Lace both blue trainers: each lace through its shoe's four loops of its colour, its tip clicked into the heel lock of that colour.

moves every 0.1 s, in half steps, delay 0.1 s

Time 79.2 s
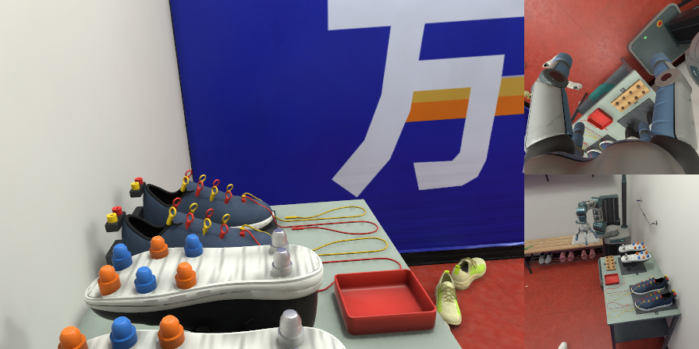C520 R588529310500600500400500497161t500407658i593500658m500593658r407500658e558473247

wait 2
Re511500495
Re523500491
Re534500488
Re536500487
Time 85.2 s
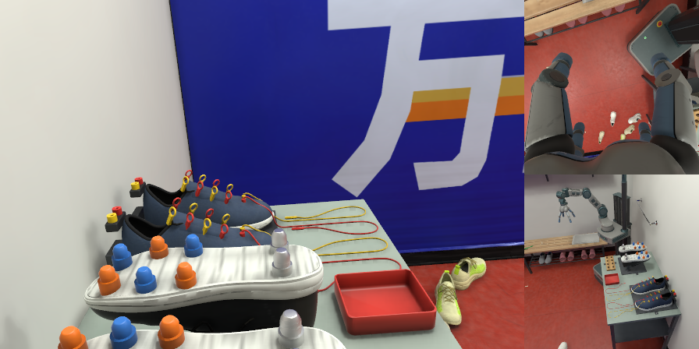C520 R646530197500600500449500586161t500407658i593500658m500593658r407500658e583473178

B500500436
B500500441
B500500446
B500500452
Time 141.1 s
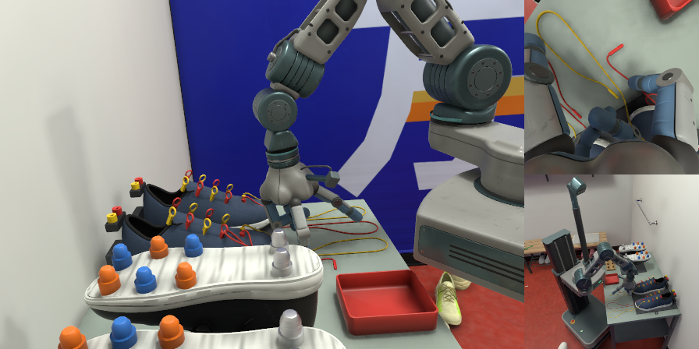C520 R511599427513599501402513486079t500383644i544500649m500482604r493500626e548478433

Rt500604507m500529515r493500498
Rt500567494r498500499
Rt500530491i498500497m500506500r496500499
Rt500511495m500506501
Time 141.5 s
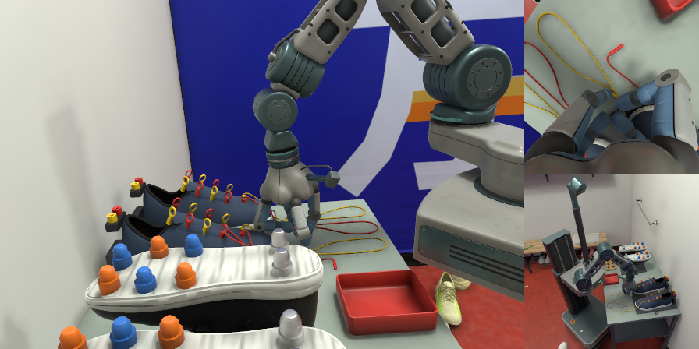C520 R511599427513599502402513486004t500492661i522500626m500515623r483500625e548478433

Rm500505501
hold
Rr499500500
Rt500492501m500495502
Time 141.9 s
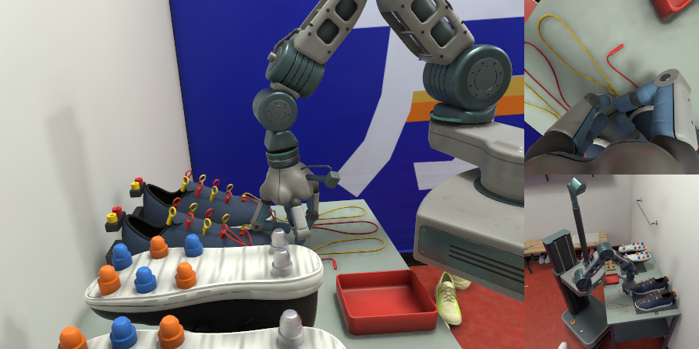C520 R511599427513599502402513486002t500499658i521500625m500520624r480500625e548478433

Rm500495502
Rt500491501m500495502
Rt500473509m500495502
Rt500473508m500495501
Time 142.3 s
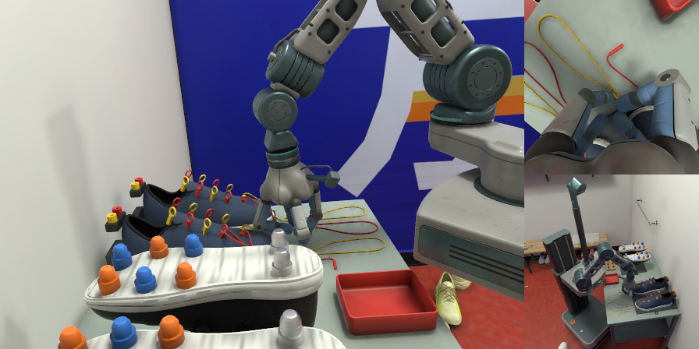C520 R511599427513599502402513486007t500490659i521500625m500515626r479500625e548478433

Rt500473507m500495501
Rt500472503m500494500
Rt500472501m500494499
Rt500472498m500494498
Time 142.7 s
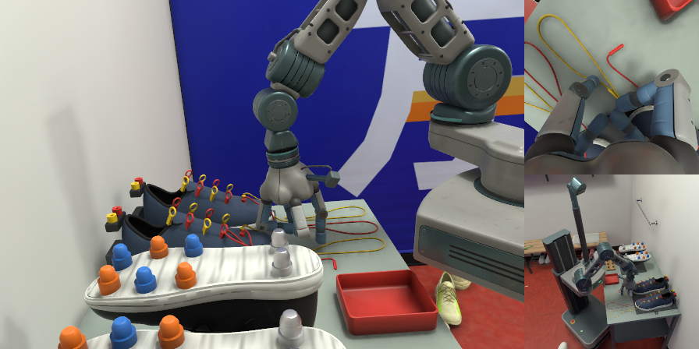C520 R511599427513599501402513486039t500452669i521500625m500509628r479500625e548478433

Rt500476496m500493497
Rt500478495m500493496
Rt500478493m500493496
Rt500480493m500493495
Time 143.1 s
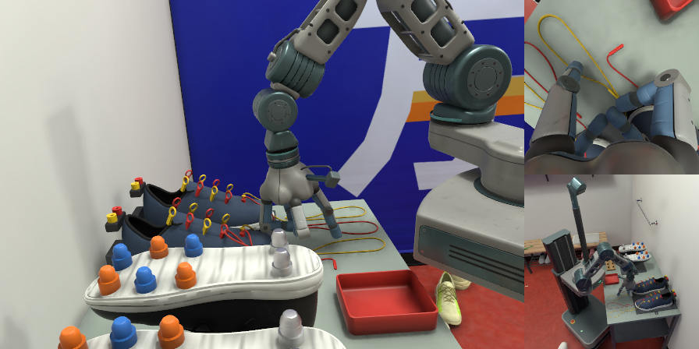C520 R511599427513599502402513486062t500420664i521500625m500501624r479500625e548478433

Rt500488494m500495500
Rt500486493m500494495
Rt500486492m500494494
Rt500482489m500494493
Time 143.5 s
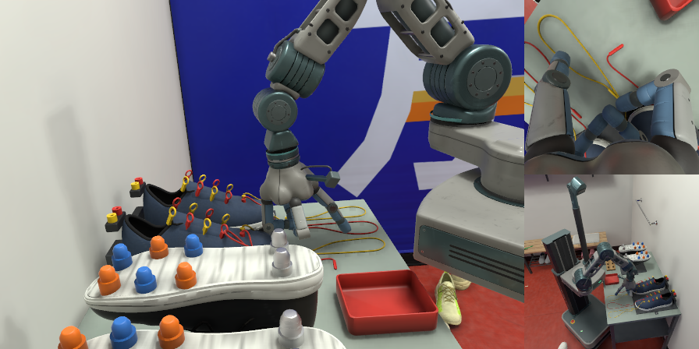C520 R511599427513599502402513486075t500400656i521500625m500494620r479500625e548478433

Rt500485490m500494494
Rt500486489m500494494
Rt500488490m500494494
Rt500491491m500495494
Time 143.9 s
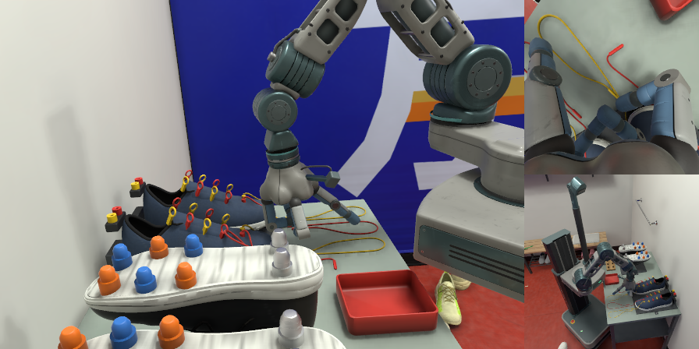C520 R511599427513599502402513486087t500381643i521500625m500487612r479500625e548478433

Rt500495495m500495494
Rm500495493
Rm500495493
Rm500495493
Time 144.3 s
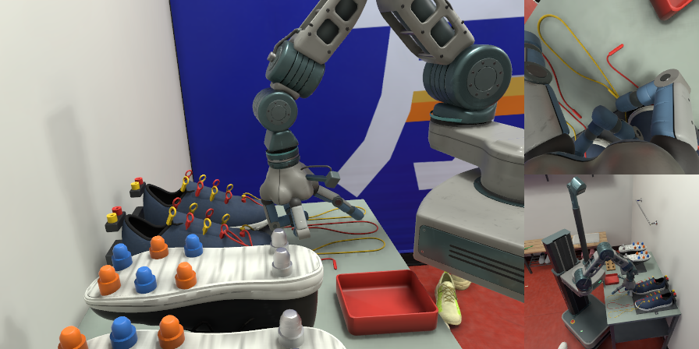C520 R511599427513599502402513486088t500374636i521500625m500481605r479500625e548478433

Rm500496494
R502504500500502500500
R508508503500506500500
R513516510500510500500
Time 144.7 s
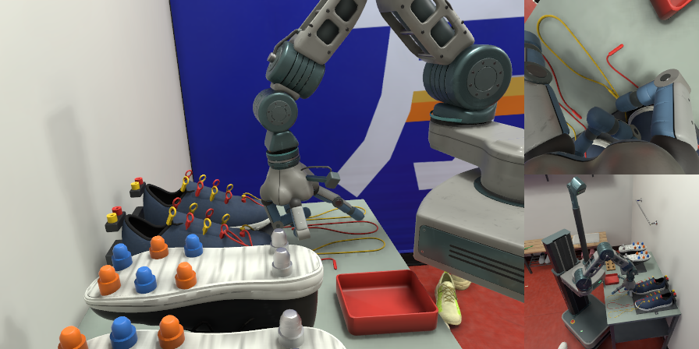C520 R511599427513599501402513487084t500374636i521500625m500477599r479500625e548478433

R516526514500514500500
R516534514500514500500
R511538509500510502500
R507536505
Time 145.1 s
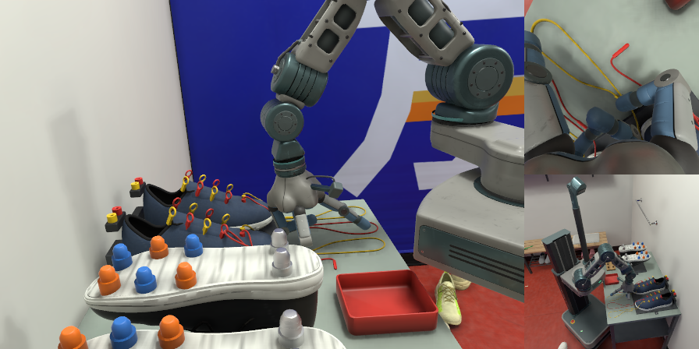C520 R514605429513599500401513496084t500374636i521500625m500476598r479500625e546480435

R504528501500502500500
R500520500
R500514500
R500506500
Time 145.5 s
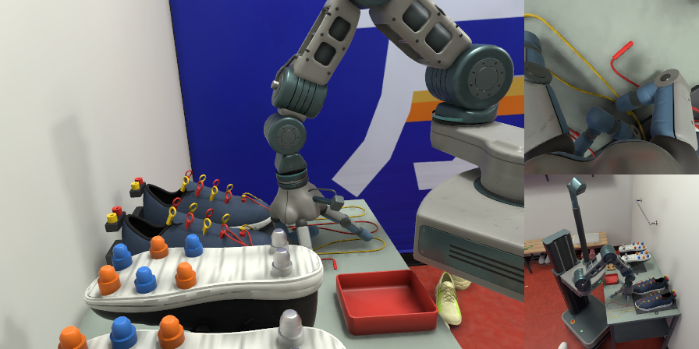C520 R515611430513599500401513498084t500374636i521500625m500476598r479500625e543484435

R500502500
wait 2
Ri495500502r505500502
hold
Ri495500502r505500502
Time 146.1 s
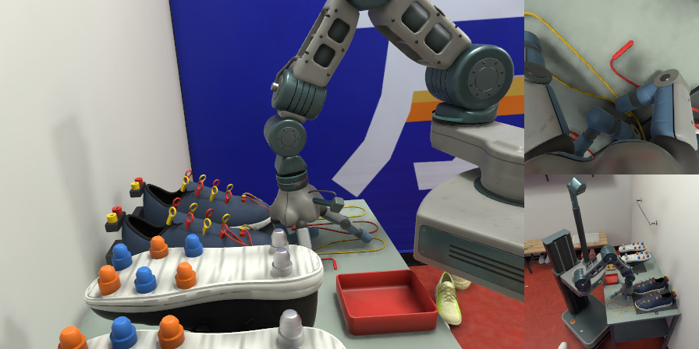C520 R515611430512599500401512498084t500374636i520500624m500476598r480500625e543484435

Ri495500502r505500502
Ri495500502r505500502
Ri495500501r505500501
Ri495500501r505500501
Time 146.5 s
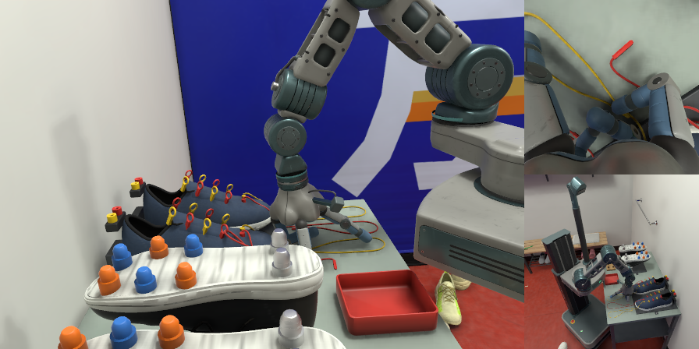C520 R515611430512599500401512498084t500374636i513500625m500476598r487500627e543484435

Ri495500501r505500501
Ri494500500r505500501
Ri494500500r505500501
Ri495500501r506500500
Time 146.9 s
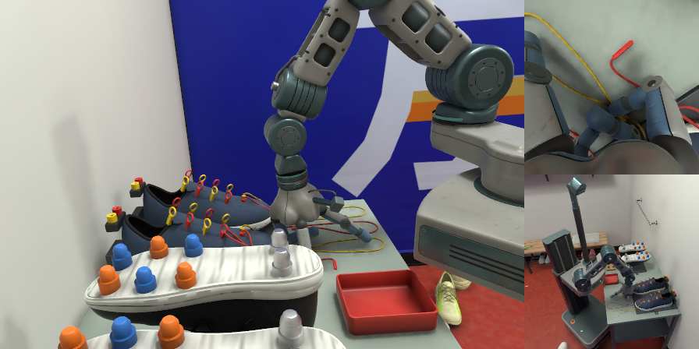C520 R515611430512599500401512498084t500374636i508500626m500476598r492500628e543484435

Ri495500501r506500499
R502504500i494500499
R502500500
R502490500
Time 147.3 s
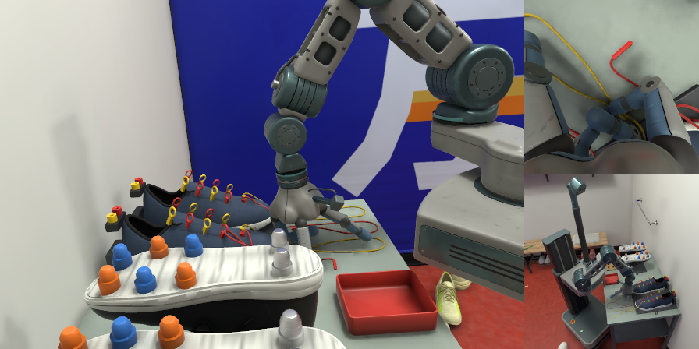C520 R515610429512599500401512498084t500374636i507500629m500476598r493500630e543484435

R502478502
R500468500
R500468500e522484503
R500476500e518488502
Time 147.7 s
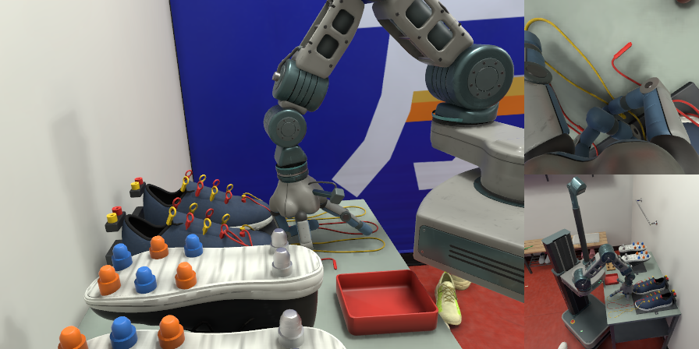C520 R515606430512599500401512498084t500374636i507500631m500476598r493500632e546481435

R500488500e510494501
R500496500e502498500
Re500500500
hold
